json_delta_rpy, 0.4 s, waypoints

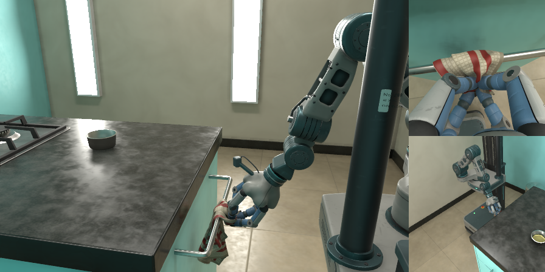R 229 397 725, 9 57 -82, 61 -68 -41, 0, tips 0 -9 157, 15 0 150, 0 10 156, -16 0 156. Camera -590 312 1243, 92 20 -33, 21 -98 0

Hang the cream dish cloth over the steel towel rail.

{"arm": {"position": {"x": -0.7, "y": -0.8, "z": -51.9}, "rotation": {"roll": 0.0, "pitch": 0.0, "yaw": 0.1}, "thumb": {"thumb_x": 0.0, "thumb_y": 29.6, "thumb_z": -21.6}, "index": {"index_x": -23.2, "index_y": 0.0, "index_z": -15.8}, "middle": {"middle_x": 0.0, "middle_y": -39.9, "middle_z": -34.9}, "ring": {"ring_x": 41.1, "ring_y": 0.0, "ring_z": -32.4}}}
